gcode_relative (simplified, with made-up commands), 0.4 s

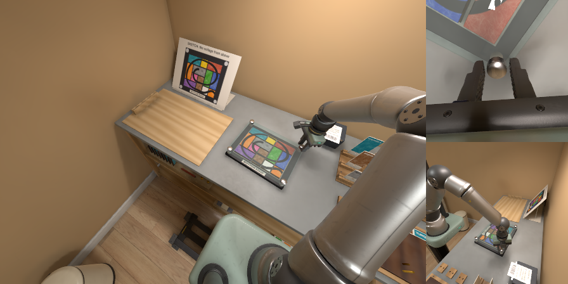R 573 43 57, 0 -1 -100, 85 52 0, 31. Base. Camera -6 188 689, 49 30 -82, 53 -85 0

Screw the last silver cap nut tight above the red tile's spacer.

G91 G1 X0.1 Y0.0 Z-0.5 A0.1 B-0.1 C-24.0 S0.0
